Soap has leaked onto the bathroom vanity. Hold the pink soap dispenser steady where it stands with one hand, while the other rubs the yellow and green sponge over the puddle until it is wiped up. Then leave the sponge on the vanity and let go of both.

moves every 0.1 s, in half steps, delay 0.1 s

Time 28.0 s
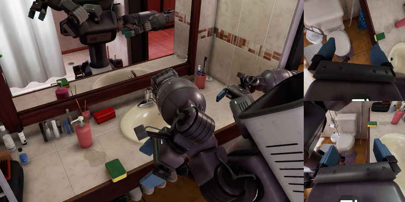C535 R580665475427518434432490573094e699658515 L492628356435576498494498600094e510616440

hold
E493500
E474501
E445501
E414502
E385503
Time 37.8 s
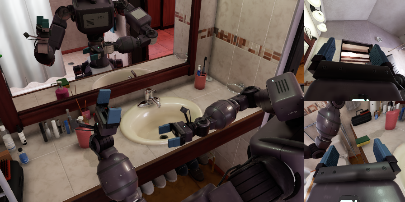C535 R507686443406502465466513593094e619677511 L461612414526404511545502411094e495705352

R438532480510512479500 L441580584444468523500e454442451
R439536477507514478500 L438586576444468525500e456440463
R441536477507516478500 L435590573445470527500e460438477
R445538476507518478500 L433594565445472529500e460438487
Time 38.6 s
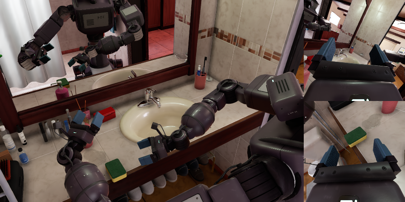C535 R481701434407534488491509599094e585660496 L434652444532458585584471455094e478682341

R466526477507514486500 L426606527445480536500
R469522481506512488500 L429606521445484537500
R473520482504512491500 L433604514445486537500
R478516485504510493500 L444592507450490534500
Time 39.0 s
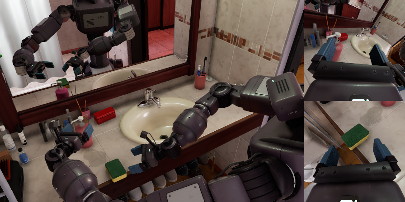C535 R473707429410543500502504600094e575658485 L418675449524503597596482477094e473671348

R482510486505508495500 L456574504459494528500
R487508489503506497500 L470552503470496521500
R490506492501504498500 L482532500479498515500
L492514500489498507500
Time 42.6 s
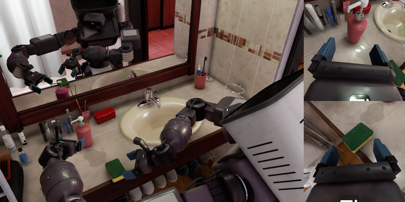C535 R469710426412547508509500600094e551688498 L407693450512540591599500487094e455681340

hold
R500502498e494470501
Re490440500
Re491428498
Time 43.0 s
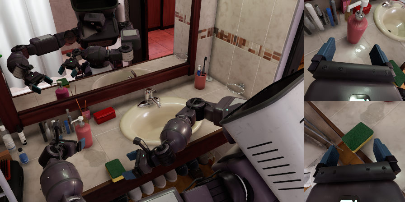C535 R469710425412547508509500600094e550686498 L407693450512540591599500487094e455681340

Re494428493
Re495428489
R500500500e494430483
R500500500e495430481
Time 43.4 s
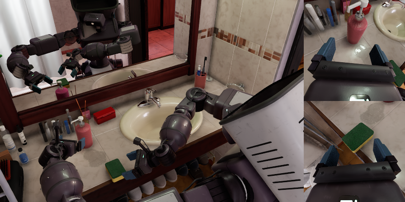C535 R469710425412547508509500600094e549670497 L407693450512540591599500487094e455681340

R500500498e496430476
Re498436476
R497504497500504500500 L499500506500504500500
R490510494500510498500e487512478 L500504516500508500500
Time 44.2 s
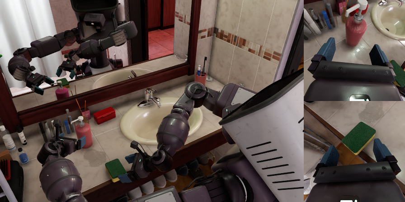C535 R465713424414547517520500598094e545659486 L407693455520540589597500478094e453686348

R465512510 L507512550498518500500
R465506510 L511514549498510500500
R466502512 L515518548500504500500
R468502514 L517522545
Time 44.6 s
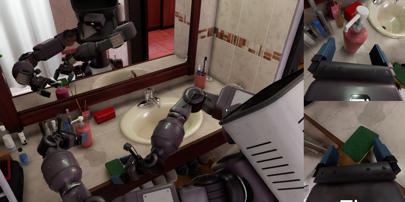C535 R458715425414547521524500597094e543663483 L408695466532541585594500465094e451691362

R470502511 L514522542
R474498510 L513516536
R483498506500502500500 L510512526
R493500504 L509512521500500500472
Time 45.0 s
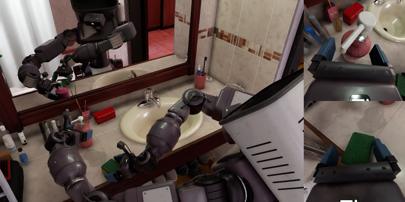C535 R451716428414547521524500597094e542664482 L412699475532541585594500465094e451694369

R505500503500504500500 L506510519
R516500507500508500500 L506508517
R525500509500512500500 L504504509
R529500510500512500500
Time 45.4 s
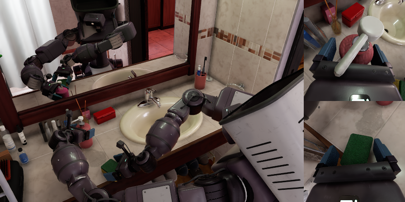C535 R452716429415547524528500596094e542664482 L413702479532541585594500465083e452695372

R529500512500512500500
R526500514500512500500e503490505
R521500518500510500500 L500500500500500500493
R512500518500508500500 L500500500500500500504
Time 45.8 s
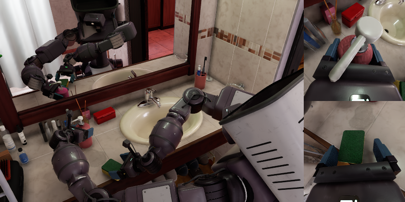C535 R458716431418547532536500593094e543663483 L414702479532541585594500465071e452695372

R505502513500506500500
hold
L500500498
hold
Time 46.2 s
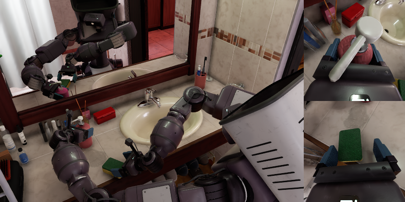C535 R459716434419547535540500592094e543663484 L414702479532541585594500465071e452695372

hold
hold
R494504493500498500500 L500500500
R489508486500496500460
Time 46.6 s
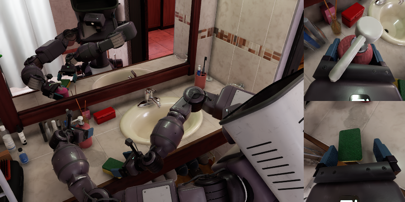C535 R459716434419547535540500592094e543663484 L414702479532541585594500465071e452695372

R489508486500498500460
R492504492500500500460
hold
hold
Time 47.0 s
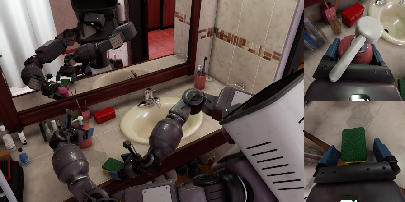C535 R457717432419547534539500592094e542664482 L414702479532541585594500465071e452695372

R500502500500500500460
R500502500500500500468
hold
hold
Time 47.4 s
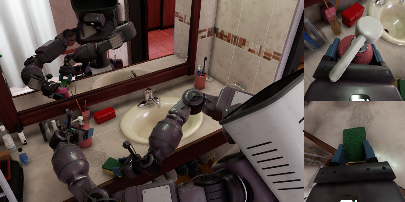C535 R457717431419547534539500592040e542664482 L414702479532541585594500465071e452695372

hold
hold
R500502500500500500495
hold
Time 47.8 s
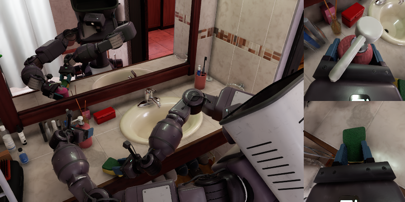C535 R457717431419547534539500592038e542664482 L414702479532541585594500465071e452695372

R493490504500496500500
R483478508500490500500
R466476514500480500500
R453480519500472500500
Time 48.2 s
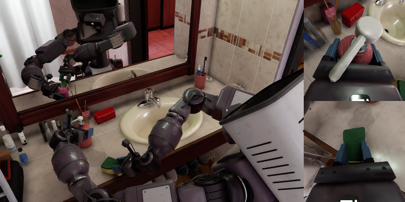C535 R456715432417547531536500593036e543663483 L414702479532541585594500465071e452695372

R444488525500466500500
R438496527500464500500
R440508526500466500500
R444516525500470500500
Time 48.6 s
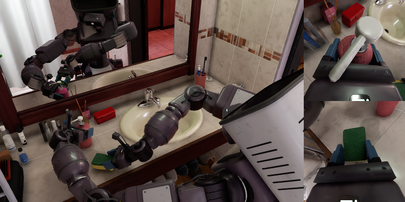C535 R444712437413547512514500599057e545663488 L414702479532541585594500465071e452695372

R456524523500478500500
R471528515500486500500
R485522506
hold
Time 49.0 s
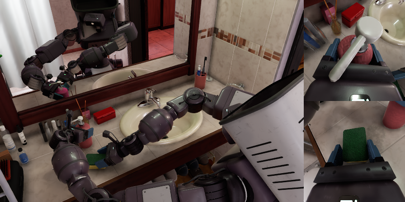C535 R435716441412547497497500600064e544667488 L414702479532541585594500465071e452695372

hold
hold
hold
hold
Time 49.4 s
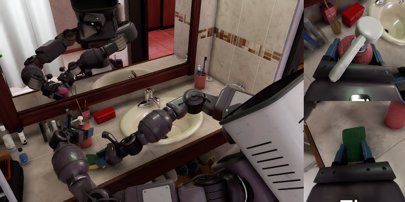C535 R434717441412547497496500600037e544668488 L414702479532541585594500465071e452695372

hold
hold
R490508502
R481512505
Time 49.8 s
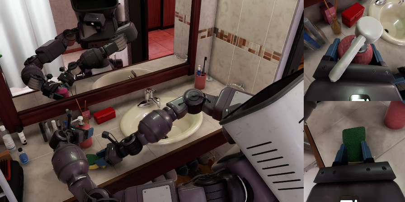C535 R434717441412547497496500600037e544668488 L414702479532541585594500465071e452695372

R479510507
R481508508500500500500
R482506512
R485506514
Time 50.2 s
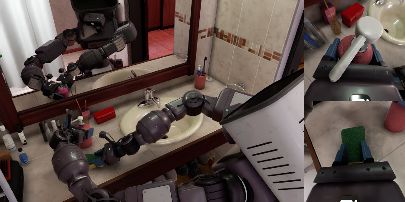C535 R431718443412547496496500600037e543669485 L414702479532541585594500465071e452695372

R486506520
R487506522
R487506524
R489506523
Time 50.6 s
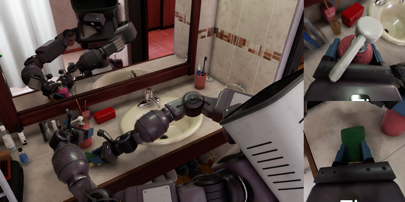C535 R428718446412547496496500600037e543670484 L414702479532541585594500465071e452695372

R489506525
R491506525
R491506523
R493506522
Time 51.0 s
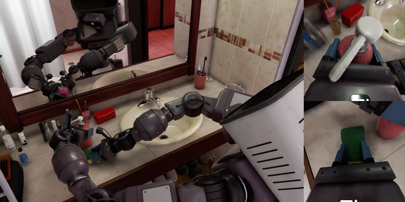C535 R426718450412547496496500600037e543670484 L414702479532541585594500465071e452695372

R494506520
R495506522
R494506520
R496506517
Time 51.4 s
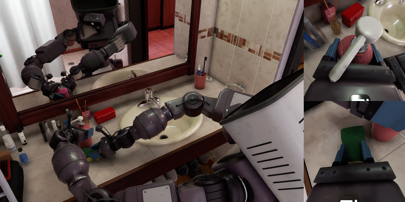C535 R425718453412547496496500600037e543670485 L414702479532541585594500465071e452695372

R497506515
R499506515
R503506514
R507506511
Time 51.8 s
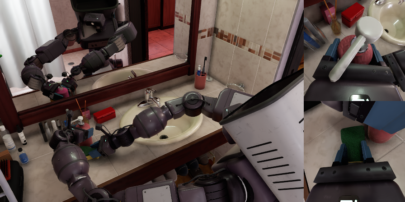C535 R424718455412547496496500600037e543670485 L414702479532541585594500465071e452695372

R508504508
R512504506
R516506507
R518506506e508490517
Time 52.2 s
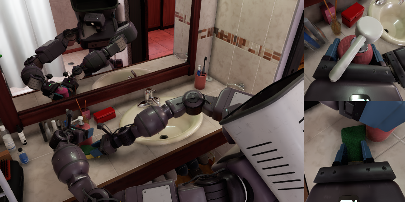C535 R426718457412546496496500600037e544670488 L414702479532541585594500465071e452695372

R520506506e508490519
R522506507e511494522
R523506511e514498525
R523504511e514498525
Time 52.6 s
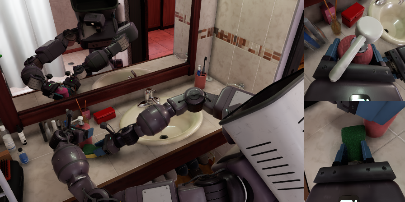C535 R430718458411546496496500600037e546668492 L414702479532541585594500465071e452695372

R523504511
R523504511
R522506507
R523506501
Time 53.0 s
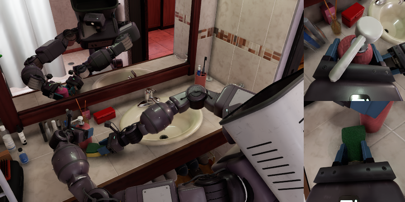C535 R434718460412547496496500600037e549668497 L414702479532541585594500465071e452695372

R523506495
R523506486
R523506474
R524504464
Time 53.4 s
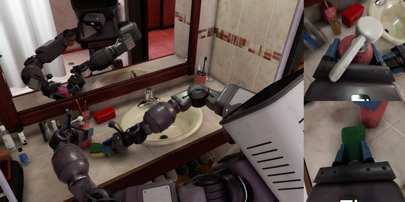C535 R439718459412546497496500600036e551668501 L414702479532541585594500465071e452695372

R522504452
R516506447
R505506441
R494506440
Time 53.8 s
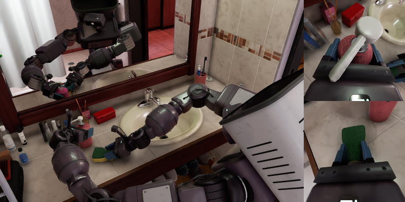C535 R443718451412547497496500600037e551668500 L414702479532541585594500465071e452695372

R482504442
R476504450
R471506466
R469506481
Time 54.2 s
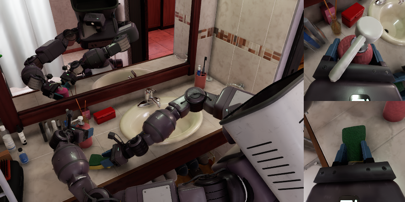C535 R440718440412547497496500600037e546669492 L414702479532541585594500465071e452695372

R467504501
R467504518
R467506534
R469506542
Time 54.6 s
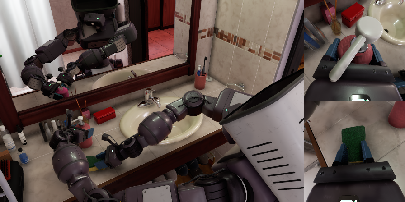C535 R433718439412547496496500600037e543670486 L414702479532541585594500465071e452695372

R470506546
R470506548
R476506545
R485504542
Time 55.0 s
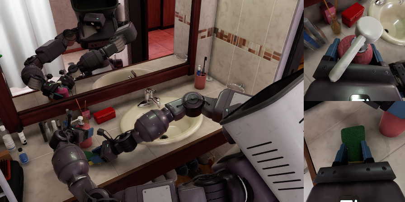C535 R427718448412547496496500600037e543671485 L414702479532541585594500465071e452695372

R498504535
R509506531
R520506526
R531506528
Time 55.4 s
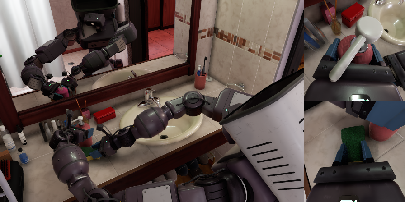C535 R426718455412547496496500600037e544670487 L414702479532541585594500465071e452695372

R538506532
R543506535
R545504535
R547504532
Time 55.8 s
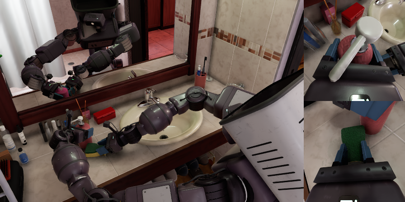C535 R434718461412546496496500600037e549670498 L414702479532541585594500465071e452695372

R548506520
R548506505
R546506485
R546506467
